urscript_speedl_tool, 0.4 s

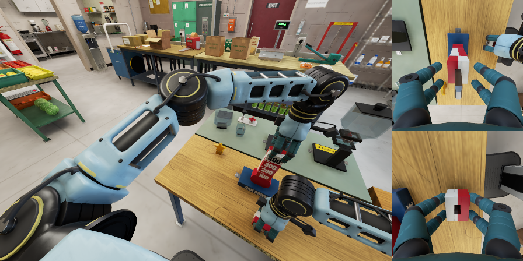R 234 539 133, -1 100 0, -60 0 -80, 36, tips 18 -26 130, 19 26 131, -19 26 131, -19 -27 131. L 279 338 289, 0 100 0, -50 0 -86, 55, tips 18 36 131, 19 -35 131, -19 -35 131, -19 35 131. Base. Camera 1344, 0 66 75, 100 0 0

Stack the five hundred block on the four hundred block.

speedl(in_tool([-0.002, -0.002, -0.085, 0.01, 0.00, 0.71]), a=5) # right
rq_move(207) # right
set_thumb([0.000, 0.000, 0.000]) # right
set_index([0.000, 0.000, 0.000]) # right
set_middle([0.000, 0.000, 0.000]) # right
set_ring([0.000, 0.000, 0.000]) # right
speedl(in_tool([-0.015, 0.004, -0.102, -0.02, -0.09, -0.58]), a=5) # left
rq_move(108) # left
set_thumb([0.000, 0.000, 0.000]) # left
set_index([0.000, 0.000, 0.000]) # left
set_middle([0.000, 0.000, 0.000]) # left
set_ring([0.000, -0.002, 0.000]) # left
set_base([0.000, 0.000, 0.000])
